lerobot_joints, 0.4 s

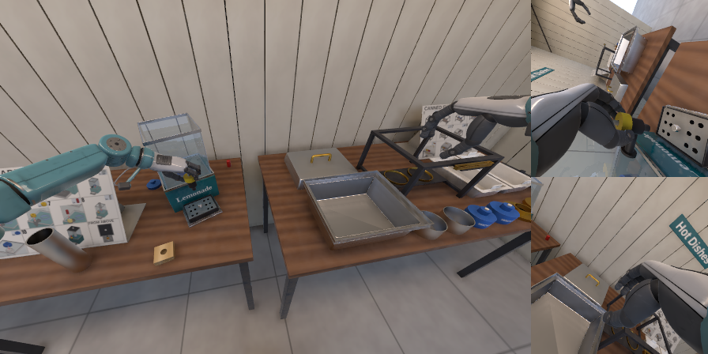R joints 75 67 -37 108 72 -71 19, 552 -337 403, 30 8 -95, 92 25 31, 47, tips 15 16 125, 21 78 126, 4 78 125. L joints 78 59 -77 71 127 -49 -93, 607 338 187, 44 -8 -90, -20 96 -18, 33, tips 16 -23 124, 22 -70 125, 4 -73 126. Torso joints 298. Base. Head 6 40. Camera 156 9 602, 76 9 -65, 11 -99 0
{"right_j1.pos": 74.7, "right_j2.pos": 67.1, "right_j3.pos": -37.1, "right_j4.pos": 108.1, "right_j5.pos": 72.2, "right_j6.pos": -70.9, "right_j7.pos": 19.5, "right_grip.pos": 49, "right_thumb_x.pos": 14.8, "right_thumb_y.pos": 15.8, "right_thumb_z.pos": 124.6, "right_index_x.pos": 21.5, "right_index_y.pos": 77.8, "right_index_z.pos": 125.8, "right_middle_x.pos": 3.9, "right_middle_y.pos": 77.9, "right_middle_z.pos": 125.2, "left_j1.pos": 78.3, "left_j2.pos": 59.2, "left_j3.pos": -76.7, "left_j4.pos": 71.5, "left_j5.pos": 126.6, "left_j6.pos": -49.4, "left_j7.pos": -92.5, "left_grip.pos": 34, "left_thumb_x.pos": 16.1, "left_thumb_y.pos": -23.4, "left_thumb_z.pos": 124.1, "left_index_x.pos": 21.6, "left_index_y.pos": -70.3, "left_index_z.pos": 125.2, "left_middle_x.pos": 3.6, "left_middle_y.pos": -72.5, "left_middle_z.pos": 125.6, "t1.pos": 297.9, "forward.pos": 0.0, "left.pos": 0.0, "turn_left.pos": 0.0, "pan.pos": 6.4, "tilt.pos": 40.4}

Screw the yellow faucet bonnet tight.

{"right_j1.pos": 74.7, "right_j2.pos": 67.1, "right_j3.pos": -37.1, "right_j4.pos": 108.1, "right_j5.pos": 72.2, "right_j6.pos": -70.9, "right_j7.pos": 19.5, "right_grip.pos": 49, "right_thumb_x.pos": 14.8, "right_thumb_y.pos": 15.8, "right_thumb_z.pos": 124.6, "right_index_x.pos": 21.5, "right_index_y.pos": 77.7, "right_index_z.pos": 125.8, "right_middle_x.pos": 3.9, "right_middle_y.pos": 78.4, "right_middle_z.pos": 124.9, "left_j1.pos": 77.8, "left_j2.pos": 56.2, "left_j3.pos": -74.2, "left_j4.pos": 64.4, "left_j5.pos": 129.8, "left_j6.pos": -57.9, "left_j7.pos": -101.0, "left_grip.pos": 19, "left_thumb_x.pos": 15.7, "left_thumb_y.pos": -40.3, "left_thumb_z.pos": 120.0, "left_index_x.pos": 21.1, "left_index_y.pos": -60.1, "left_index_z.pos": 122.5, "left_middle_x.pos": 4.7, "left_middle_y.pos": -65.7, "left_middle_z.pos": 124.0, "t1.pos": 297.9, "forward.pos": 0.1, "left.pos": 0.1, "turn_left.pos": 0.0, "pan.pos": 6.4, "tilt.pos": 40.4}
